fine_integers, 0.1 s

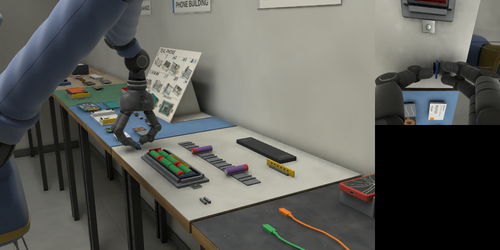R 506 -192 16, -7 1 -100, -99 10 7, 16, tips 0 -20 158, 15 19 161, -15 18 161. Base. Camera -19 -1338 402, 51 82 -25, 84 -54 -3
50550,-19250,1559,20722,-23001,-841,1564,0,-1959,15819,1517,1889,16064,-1517,1822,16055,0,0,0

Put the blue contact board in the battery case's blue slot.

50568,-19388,1236,20713,-23010,-826,1565,0,-2039,15838,1517,1893,16073,-1517,1866,16094,-21,25,-1
